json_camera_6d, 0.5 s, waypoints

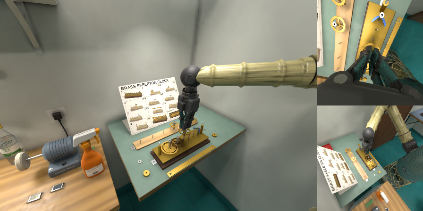R 129 92 594, 0 89 46, 53 39 -75, 6. Base. Camera 1350, 0 -89 -46
{"arm": {"position": [0.129, 0.092, 0.594], "rotation": [0.845, -0.244, 0.476, 0.535, 0.391, -0.749], "gripper": 0.006}, "base": [0.000, 0.000, 0.000]}

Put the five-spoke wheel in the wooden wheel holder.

{"arm": {"position": [0.097, 0.044, 0.605], "rotation": [0.845, -0.246, 0.475, 0.535, 0.388, -0.751], "gripper": 0.000}, "base": [0.000, 0.000, 0.000]}
